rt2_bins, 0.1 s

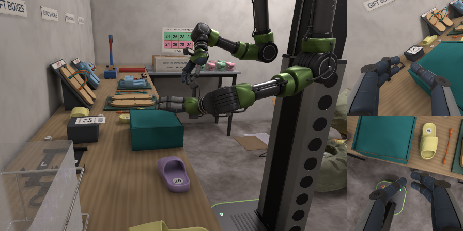R 379 -138 214, 40 7 -91, 31 -95 6, 8, tips 0 -5 145, 12 20 146, -12 19 147. L 536 125 178, 90 -42 -9, -40 -74 -54, 22, tips 0 20 146, 12 -19 147, -12 -19 147. Base. Camera 643 943 428, -17 -93 -33, -98 17 2

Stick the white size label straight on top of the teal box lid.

0 128 128 128 128 128 128 249 128 128 128 128 127 128 128 127 128 128 128 128 128 128 128 211 128 128 128 128 128 128 128 128 128 142 127 129
